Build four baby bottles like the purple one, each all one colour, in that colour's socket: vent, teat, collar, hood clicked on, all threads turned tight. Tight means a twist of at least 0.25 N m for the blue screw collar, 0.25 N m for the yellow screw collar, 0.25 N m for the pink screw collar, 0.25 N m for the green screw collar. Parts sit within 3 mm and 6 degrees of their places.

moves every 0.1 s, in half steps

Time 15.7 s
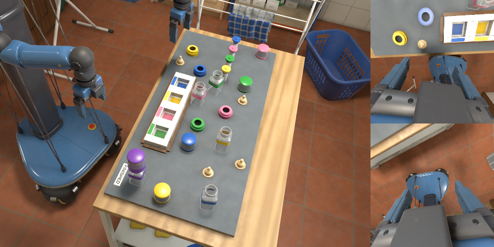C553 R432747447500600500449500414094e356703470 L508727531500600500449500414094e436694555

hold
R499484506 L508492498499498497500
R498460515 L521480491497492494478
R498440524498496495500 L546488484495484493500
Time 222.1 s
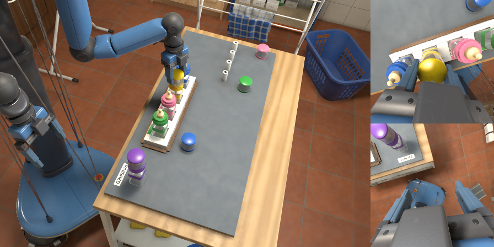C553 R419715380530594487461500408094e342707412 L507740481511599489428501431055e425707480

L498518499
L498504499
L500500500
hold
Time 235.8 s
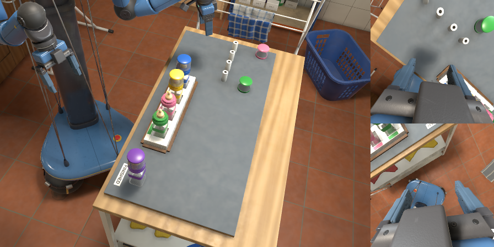C553 R415715448526595480440500420094e349707498 L536727545517598504526500404070e455707543

B468533480
B469531480
B470529481
B471528482
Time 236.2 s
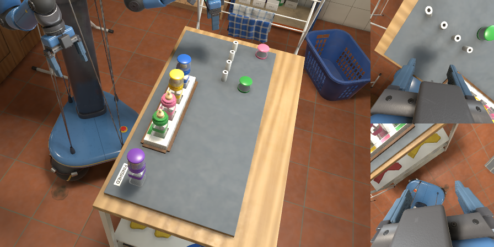C553 R417715463525595479436500424094e353707519 L543727554517598503521500402070e463707558

B473527484
B476525485
B478522486
B480519488
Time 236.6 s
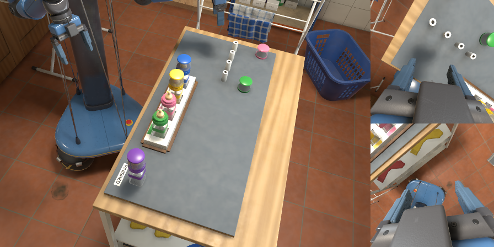C553 R419715479524595478431500427094e358707536 L550727562518598502515499401070e469707569

B483516489
B486514491
B489511493
B491508495
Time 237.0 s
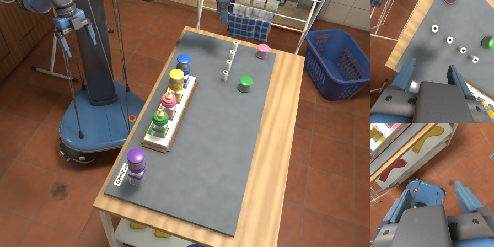C553 R420715486523595477429500429094e361707545 L554727566518598502513499401070e473707575

B494505496
hold
hold
hold
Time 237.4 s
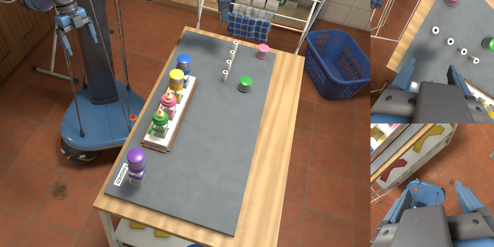C553 R421715488523595477429500430094e362707547 L555727567518598502512499401070e474707577

hold
hold
hold
L529514502500502504506
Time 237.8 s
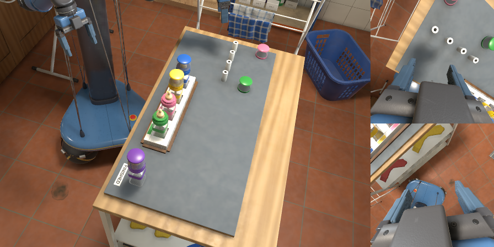C553 R420715488523595477429500430094e362707547 L554727566518598502512500401070e474707576

L556530499501504507500
L577542497500504504500
L589550497500506500500
L593552497501506498500
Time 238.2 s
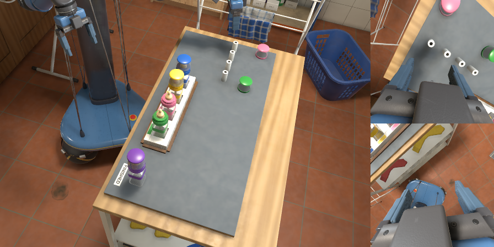C553 R421715488523595477429500430094e362707547 L570736566514599501508500400076e487704575

L593550497499506497500
L593548497498506499500
L592550499500508500500
L593550497501508498500
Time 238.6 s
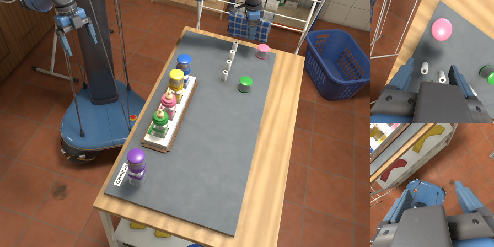C553 R420715488523595477429500430094e362707547 L591748566514599501503500400076e504698574

L592550496499506497500
L580542497499504497500
L563532498499504497500
L534518501
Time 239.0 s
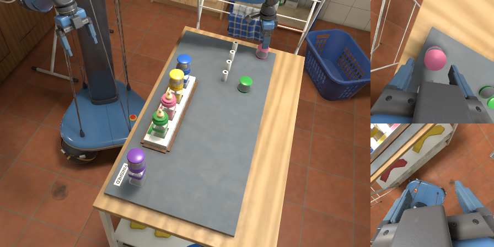C553 R421715488523595477429500430094e362707547 L608758565514599500499500400076e521687573

L511504501
hold
hold
hold
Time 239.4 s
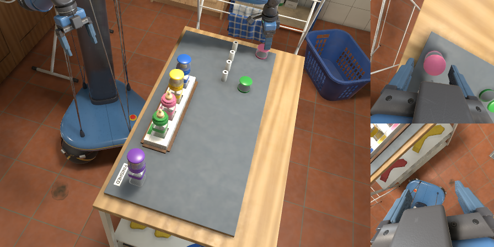C553 R420715488523595477429500430094e362707547 L610758565515599500499500400076e523686573

hold
hold
L501500498
hold
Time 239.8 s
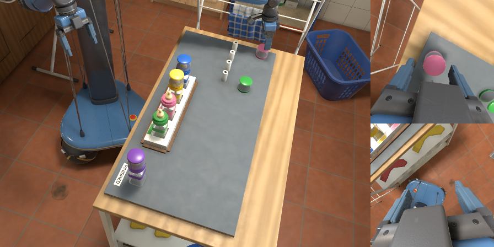C553 R421715488523595477429500430094e362707547 L610759565515599500499500400076e523686573

L498500499
hold
hold
L496512495
